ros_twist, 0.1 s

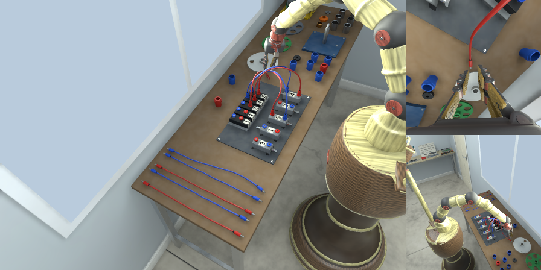R 544 -498 940, 17 -16 -97, 95 30 12, 23. Base. Camera 378 822 2012, 27 -57 -78, -95 -30 -11

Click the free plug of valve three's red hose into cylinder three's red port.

twist: {linear: {x: 0.007, y: 0.019, z: 0.000}, angular: {x: 0.00, y: 0.00, z: 0.00}}
gripper: {position: 0.023}
cmd_vel: {linear: {x: 0.000, y: 0.000}, angular: {z: 0.00}}
